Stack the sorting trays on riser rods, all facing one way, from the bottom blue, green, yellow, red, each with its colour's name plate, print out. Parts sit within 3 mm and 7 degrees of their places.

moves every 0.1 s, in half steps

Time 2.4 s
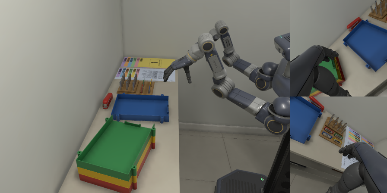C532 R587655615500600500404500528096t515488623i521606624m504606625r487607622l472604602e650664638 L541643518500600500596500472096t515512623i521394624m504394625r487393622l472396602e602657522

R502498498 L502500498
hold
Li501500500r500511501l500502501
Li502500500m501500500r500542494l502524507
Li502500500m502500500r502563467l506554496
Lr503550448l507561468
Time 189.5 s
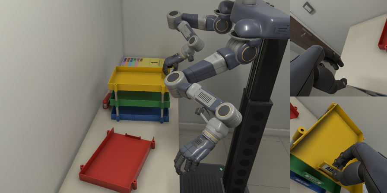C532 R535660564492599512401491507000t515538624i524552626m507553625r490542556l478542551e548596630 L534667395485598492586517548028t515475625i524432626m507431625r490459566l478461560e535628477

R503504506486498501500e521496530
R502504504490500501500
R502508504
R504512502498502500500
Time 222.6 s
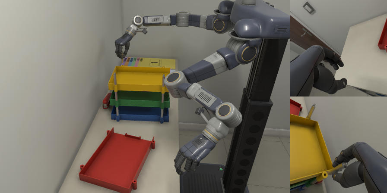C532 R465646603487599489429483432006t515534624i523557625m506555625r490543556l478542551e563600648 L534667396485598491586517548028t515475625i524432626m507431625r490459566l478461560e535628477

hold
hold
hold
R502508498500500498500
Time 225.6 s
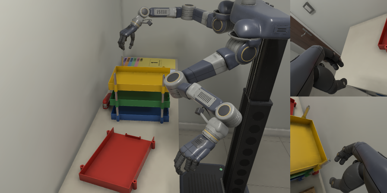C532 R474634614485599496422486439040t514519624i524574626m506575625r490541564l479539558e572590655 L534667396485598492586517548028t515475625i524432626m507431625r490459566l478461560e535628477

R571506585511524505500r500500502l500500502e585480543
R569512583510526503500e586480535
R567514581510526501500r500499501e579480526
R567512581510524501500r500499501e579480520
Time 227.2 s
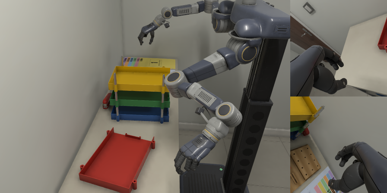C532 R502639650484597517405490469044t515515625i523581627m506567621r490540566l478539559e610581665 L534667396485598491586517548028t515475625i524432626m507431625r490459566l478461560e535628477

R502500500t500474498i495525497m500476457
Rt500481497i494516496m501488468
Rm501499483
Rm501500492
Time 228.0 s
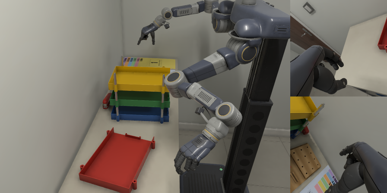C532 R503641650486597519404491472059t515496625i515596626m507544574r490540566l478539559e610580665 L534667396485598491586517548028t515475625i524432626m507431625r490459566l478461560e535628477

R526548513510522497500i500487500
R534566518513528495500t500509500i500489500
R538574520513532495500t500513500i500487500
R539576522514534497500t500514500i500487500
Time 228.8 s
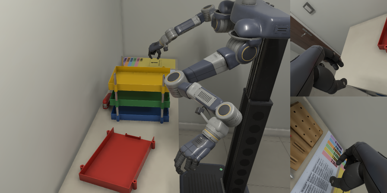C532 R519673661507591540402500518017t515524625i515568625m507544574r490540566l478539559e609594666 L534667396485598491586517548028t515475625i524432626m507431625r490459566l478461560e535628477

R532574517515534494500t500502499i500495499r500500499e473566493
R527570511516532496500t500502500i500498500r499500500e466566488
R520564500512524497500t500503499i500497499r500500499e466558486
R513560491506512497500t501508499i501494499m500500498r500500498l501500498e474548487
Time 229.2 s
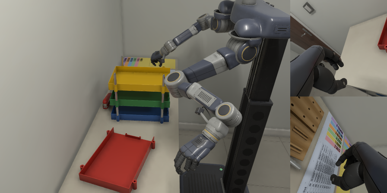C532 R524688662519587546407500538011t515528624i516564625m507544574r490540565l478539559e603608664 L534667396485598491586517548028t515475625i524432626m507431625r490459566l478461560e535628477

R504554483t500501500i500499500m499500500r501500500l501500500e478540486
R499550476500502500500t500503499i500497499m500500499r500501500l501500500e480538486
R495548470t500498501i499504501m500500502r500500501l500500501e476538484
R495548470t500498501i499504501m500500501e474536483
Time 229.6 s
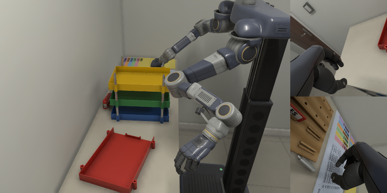C532 R524700657520587546408500539008t515530624i516563625m507544574r490540565l479539559e599617660 L534667396485598491586517548028t515475625i524432626m507431625r490459566l478461560e535628477

R493544473r500500501
R495540476
R498536482
R499532488
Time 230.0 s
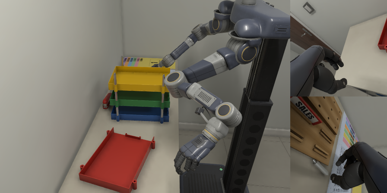C532 R522708652520587546408500539011t515528625i515565625m506544574r490540566l479539559e595623657 L534667396485598491586517548028t515475625i524432626m507431625r490459566l478461560e535628477

R499522494
hold
hold
hold
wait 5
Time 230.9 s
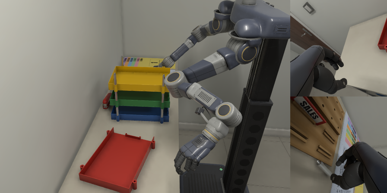C532 R522710652520587546408500539011t515528625i515565625m506544574r490540566l479539559e594625656 L534667396485598491586517548028t515475625i524432626m507431625r490459566l478461560e535628477

R502500500
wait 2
R502502500
R504514498
R506524495
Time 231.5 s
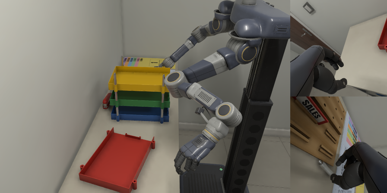C532 R522713652520587546408500539011t515528625i515565625m506544574r490540566l479539559e594626655 L534667396485598491586517548028t515475625i524432626m507431625r490459566l478461560e535628477

R506528497
R506526497e491512491
R510520497
R512510497
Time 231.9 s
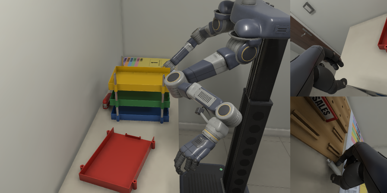C532 R524718651520587546408500539011t515528625i515565625m506544574r490540566l479539559e594629654 L534667396485598491586517548028t515475625i524432626m507431625r490459566l478461560e535628477

R512506497
R512508495
R508506497
R504504500
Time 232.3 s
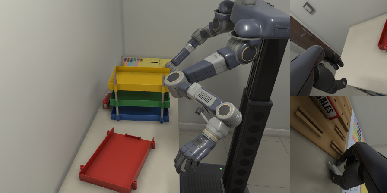C532 R525719650519587546408500539011t515528625i515565625m506544574r490540566l479539559e595630653 L534667396485598491586517548028t515475625i524432626m507431625r490459566l478461560e535628477

Rt500505500i500496500
Rt500506500i500495500
Rt501506500i501494500
R504504500500500500500t501506500i501493500
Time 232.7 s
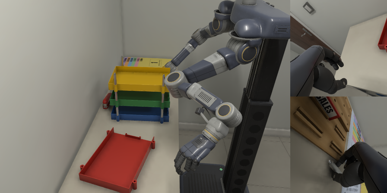C532 R525719650519587546408500539004t515534625i515562626m506544574r490540566l479539559e595630653 L534667396485598491586517548028t515475625i524432626m507431625r490459566l478461560e535628477

Rt500505500i501492500
Rt500506499i501491499
Rt500504498i501492497
Rt501508497i502488496m500500497r500500497l500500498
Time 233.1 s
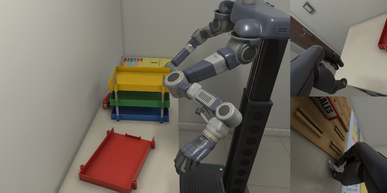C532 R525719650519587546408499539001t514536625i515561627m506544574r490540566l479539559e595630653 L534667396485598492586517548028t515475625i524432626m507431625r490459566l478461560e535628477

Ri502488495
Rt501510497i502488496m500500497r500500497l501500497
Rm500500497r500500497
Rm500500497r500500497l501501498
Rm500500497r500500497l500500498
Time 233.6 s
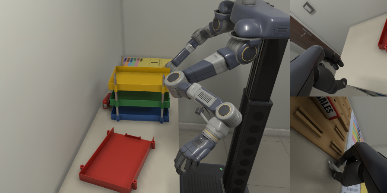C532 R525719650519587546408499539001t515536624i515560626m506544569r490540561l479540555e595630653 L534667396485598491586517548028t515475625i524432626m507431625r490459566l478461560e535628477

hold
Rt502509497m500500497r500500497l500500498
hold
Rm500500497r500501498l500501498
R504502500
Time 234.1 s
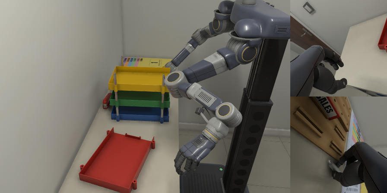C532 R525719650519587546408499539001t515536624i515560626m506544566r490540558l479540553e595630653 L534667396485598491586517548028t515475625i524432626m507431625r490459566l478461560e535628477

R504496500m500500497r499501499l500501498
R504488500
R502476500t501508498i502490497m500501499r499501499l500501499
R502468500t500506499i501493498m500500501r500501500l500500501
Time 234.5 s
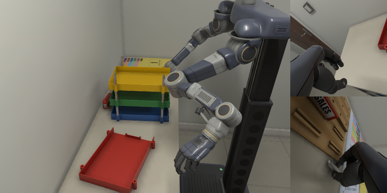C532 R525717650519587546408500539001t515536624i516559626m507544563r490541557l478541551e595629654 L534667396485598491586517548028t515475625i524432626m507431625r490459566l478461560e535628477

R502460502490496503500t500505499m500500503r500501502l501500502
R502452504481492506500t501506498i501494498m500499503r500500502l501499503e533456529
R504444504473490509500m500500503r500499502e546444533
R506438501469488511500e554436532
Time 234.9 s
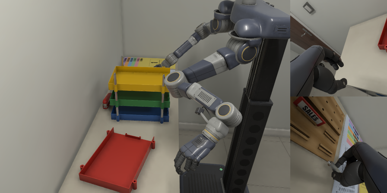C532 R525707650514592536406501534001t515535624i516559626m507544566r490542559l479541554e602620660 L534667396485598491586517548028t515475625i524432626m507431625r490459566l478461560e535628477

R506432497467486512500
R505428491467486510500
R504422483467488508500
R504418477464488506500t501508498i501492498e518398514
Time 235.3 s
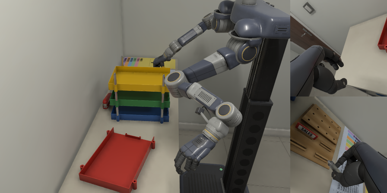C532 R526691648504599513403501524002t515535624i516559626m507544567r490541560l479540554e613604665 L534667396485598491586517548028t515475625i524432626m507431625r490459566l478461560e535628477

R505418471464486504500i501491498r500501500e499378508 Le500500500
R507422469466486502500t501509498m500500499r500501499l500500499
R505434473470490501500t501510497i501489497m500500498r500501498l500501498e479384488
R502444480474492503500t501511497m500500497e497428488
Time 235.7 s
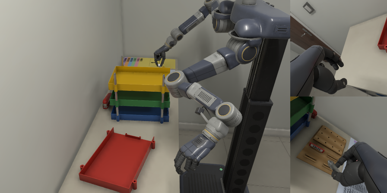C532 R526675641502599488401504514001t515535625i516559626m507544566r490542559l478541553e612578665 L534667396485598491586517548028t515475625i524432626m507431625r490459566l478461560e535628477

R502450482478494502500t501510497r500501498l500501498e528490497
R506444477474492503500m500501498r500501498e567548505
R507432471466488504500t500508498i501492497
R507424467464486504500r499500500l501500500
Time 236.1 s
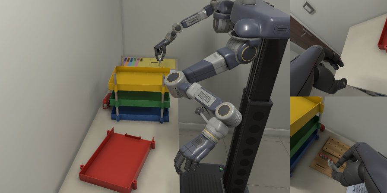C532 R527662635501595469400503507002t515535625i516559626m507545564r490543556l478542551e623583664 L534667396485598491586517548028t515475625i524432626m507431625r490459566l478461560e535628477

R506426461464486504500t501509497i502491497m500499501r500500501
R503438455464486504500t502511497i502490497m500499500
R503452449464486502500r500500499e502544500
R504466445464488500500t501510497e494536501
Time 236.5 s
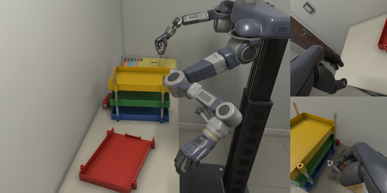C532 R527648625503584445400501496001t515536625i516559626m507545564r490543557l479542551e628594664 L534667396485598491586517548028t515475625i524432626m507431625r490459566l478461560e535628477

R506476441466488498500t501508498i501491498
R507484437465486496500t500505498i500494498m500500501r500500501l500500501
R507492433465486494500m500500502r500499502l500499502
R505498431465486494500t501506498m500500503r500499503e474548497
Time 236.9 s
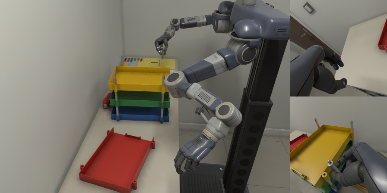C532 R529644611512566426401502486002t515535624i516559626m507544565r490542557l478541552e625604664 L534667396485598491586517548028t515475625i524432626m507431625r490459566l478461560e535628477

R505500433465486496500l501499502e473550493
R504510447474490497500
R505522469486496498500
R503518488m500499501r500500501l500500501
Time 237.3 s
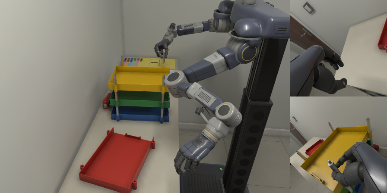C532 R529645599519550416402501478002t515535624i516559626m507544567r490542560l479540554e621613662 L534667396485599491586517548028t515475625i524432626m507431625r490459566l478461560e535628477

R504508498
hold
hold
R502506498500500502500
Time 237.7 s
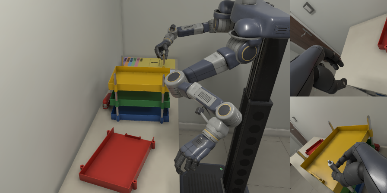C532 R529647599519550416402501479001t515535624i516559626m507543567r490542561l478540555e621614662 L534667396485598491586517548028t515475625i524432626m507431625r490459566l478461560e535628477

R502516498502500504500
R502518498
R502516500
R502518500
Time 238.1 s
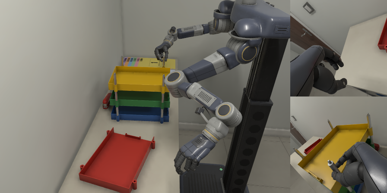C532 R529650599518551416402500479001t515535624i516559626m507543567r490542561l478540555e621616661 L534667396485598491586517548028t515475625i524432626m507431625r490459566l478461560e535628477

R502518500
R502512500
hold
hold
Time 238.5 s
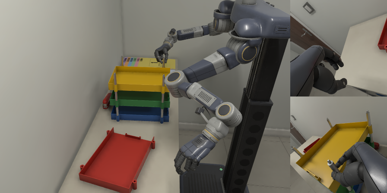C532 R529653599518551416402499479001t516535624i516559626m507543567r490542561l478540555e621618660 L534667396485598491586517548028t515475625i524432626m507431625r490459566l478461560e535628477

R502498500t500505499i501495499
Rt500502500i500498500
Rt500499500i500501500
R502498500t500498500i500502500
Rt500497499i500503499e494492505
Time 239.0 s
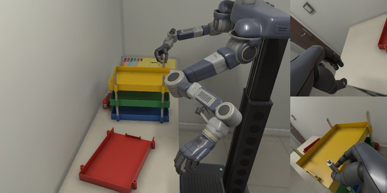C532 R529653599518551416402500479004t516533625i516561626m507543568r490542561l478540555e621618660 L534667396485598491586517548028t515475625i524432626m507431625r490459566l478461560e535628477

R500496502t500496500i499504500
R500490514t499492500i499509500m500500502r500500502l500500502
R497482526500498500500m500500505
R495478527504494504500r500500502
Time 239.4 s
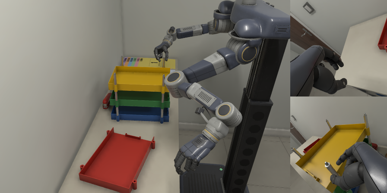C532 R528650603519552417403499478015t515526625i515569626m507543571r490542562l478540556e621616661 L534667396485598491586517548028t515475625i524432626m507431625r490459566l478461560e535628477

R494478519511490507500i500501500m499499503r500500502l500500502
R491476511517486512500t500499500m499500502r500500502
R491474507522480516500
R492472503522476518500r500499501l501500501
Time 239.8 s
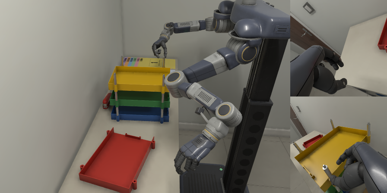C532 R526645606523565427407494465017t515525625i515570626m506543573r490542564l478540558e616611663 L534667396485598491586517548028t515475625i524432626m507431625r490459566l478461560e535628477

R492472503524478518500r500499501e467462510
R492472505524478518500m500500501e467462508
R492470505524476518500r500499501l500499501e466464506
R492472505524476518500e468468503
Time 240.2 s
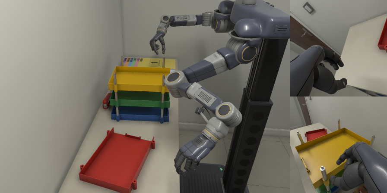C532 R524640607525580445415490448017t515525625i515570626m506543574r490540566l479539559e609603665 L534667396485598491586517548028t515475625i524432626m507431625r490459566l478461560e535628477

R492474505524478518500e472466503
R492472503524478518500
R494472503524476518500
R494472503524478518500
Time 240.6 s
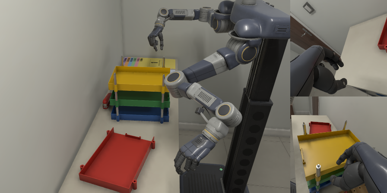C532 R522635609521591465427491432017t515524625i515570626m506543574r490540566l478539560e603596665 L534667396485598491586517548028t515475625i524432626m507431625r490459566l478461560e535628477

R494474505524478518500
R496474504524478518500
R496474504522478518500e479468496
R496480502518482514500e488470497
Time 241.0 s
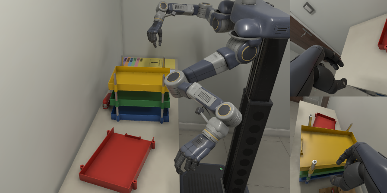C532 R520629611513598484441495420017t515524625i515570626m506543574r490540566l478539560e600590665 L534667396485598491586517548028t515475625i524432626m507431625r490459566l478461560e535628477

R498486502513488509500e488484497
R500494500507494505500e494496499
hold
hold
R504498500
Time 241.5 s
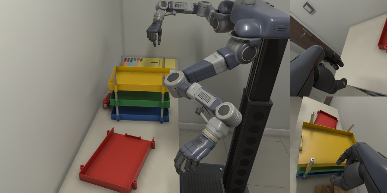C532 R519628611510599489444497417017t515524625i515570626m506543574r490540566l478539560e599587665 L534667396485598491586517548028t515475625i524432626m507431625r490459566l478461560e535628477

hold
hold
hold
R504500500
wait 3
Rt500499500i500501500m500501501
Rt500491501i501510501m500501511
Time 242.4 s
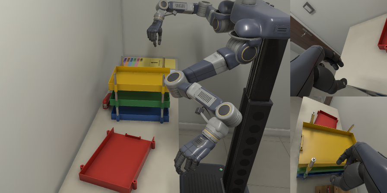C532 R520628611510599489444497417018t515524625i515571626m506543575r490540566l478539560e599587665 L534667396485598491586517548028t515475625i524432626m507431625r490459566l478461560e535628477

Rt500478502i501522501m499515535
Rt500470499i504529499m498537546
Rt500473497i507524497m500553536
Ri506514497m501544515
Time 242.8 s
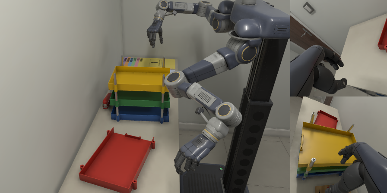C532 R520628611510599489444497417087t515492624i521602625m505586625r490540566l478539560e599587665 L534667396485598491586517548028t515475625i524432626m507431625r490459566l478461560e535628477

Ri504506498m502526502
Rm501513500
Ri501501500
R502496496500498502500t500507501i501489501m500489500 L500502502500496500500t500499500i500501500m499501500
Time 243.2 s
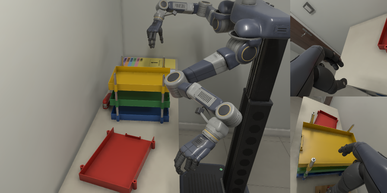C532 R520628611510599489444497417096t515488623i523606624m506605625r490540566l478539560e599587665 L534667396485598491586517548028t515474625i524432626m507431625r490459566l478461560e535628477

R497492490505492506500t500511501i500484501m500488500 L495506509502488498500
R492486485507488513500t500515501i500486501m500488500 L490510517504480498500m500501500
R490482481510482519500t500512500i500488500m500488500 L482514524506470495500
R487480477511480523500t500512500i500488500m500488500 L481516528505466493500e490480577
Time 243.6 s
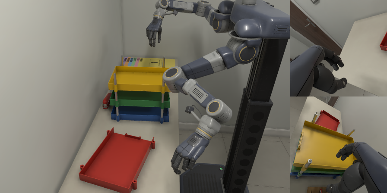C532 R517625608500600496454496411066t515505624i524586626m506587625r490540566l478539560e597587664 L531670400489599492577513563026t515474625i524433626m506432625r490459566l478461560e534627486

R485478475511478525500t500513500i500489500m500488500 L481518530505464493500
R487478475511478525500t500512500i500488500m500488500e483494496 L481518530505464493500
R489478475509478525500t500511500i500488500m500488500e485494496 L481518528505464493500
R487478475507478525500t500510500i500494500m500495500e488502497 L481518528506464495500
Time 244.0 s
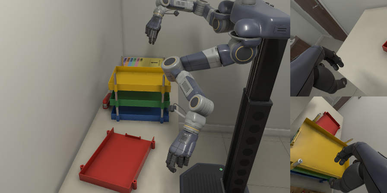C532 R513621603482598501470496405037t515519624i523571626m506572625r490540566l478539560e594585663 L527674407496600494557507582026t515474625i524433626m507433625r490459566l478461560e533621502

R487480475507478525500t500504500i500496500m500495500e486510498 L481518528508464495500
R487480477505478526500t500502499i500497499m500497499l501500499e483510496 L481518526508464495500
R487480477503480524500t500501500i500498500m500498500l501500500e488512497 L481520526508464497500
R490482479502482522500t500502500i500499500m500499500e488514497 L481520528508464497500
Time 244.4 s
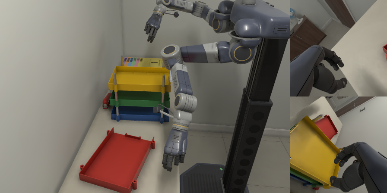C532 R509616598464593500486495401030t515523624i523568625m506569625r490540566l479539559e592587663 L522679413499600500533501595026t515474625i524433626m507433625r490459566l478461560e532611511

R492486485502486518500t500507499i500497499m500498499r500501498l500500499e490510497 L481518528508464497500
R497492490501492510500t500501500i501500500m500499500r500501500l500500501 L481516526508464497500
R502496496500496504500t500500501i500501500r500500501l500500501 L483518526508464499500
Rt500498501m500501501l500500501 L483518526508464499500
